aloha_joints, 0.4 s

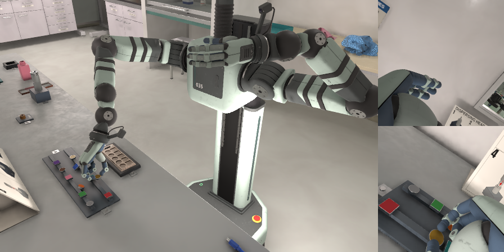R joints 106 26 57 95 35 19 -12, 591 -62 35, 3 35 -94, 100 -9 -1, 8, tips 15 24 91, 15 52 92, 5 37 56, -8 34 51. L joints 152 88 83 131 45 -3 32, 421 215 479, 37 -93 -4, -93 -37 -2, 81, tips 13 10 103, 18 -89 104, 3 -89 105, -11 -90 102. Torso joints 619. Base. Camera 926 651 670, -63 -58 -52, -68 73 0
[2.652, 1.529, 1.441, 2.285, 0.782, -0.049, 0.555, 1.00, 0.013, 0.010, 0.103, 0.018, -0.089, 0.104, 0.003, -0.089, 0.105, -0.011, -0.090, 0.102, 1.845, 0.450, 1.001, 1.656, 0.615, 0.330, -0.208, 0.10, 0.015, 0.024, 0.091, 0.015, 0.052, 0.092, 0.005, 0.037, 0.056, -0.008, 0.034, 0.051, 0.619, 0.000, 0.000, 0.000]

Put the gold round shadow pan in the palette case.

[2.652, 1.529, 1.440, 2.284, 0.782, -0.050, 0.554, 1.00, 0.013, 0.010, 0.103, 0.018, -0.089, 0.104, 0.003, -0.089, 0.105, -0.011, -0.090, 0.102, 1.956, 0.750, 0.910, 2.010, 0.594, 0.433, -0.263, 0.00, 0.014, 0.029, 0.089, 0.016, 0.045, 0.089, 0.005, 0.037, 0.054, -0.008, 0.034, 0.049, 0.619, 0.000, 0.000, 0.000]
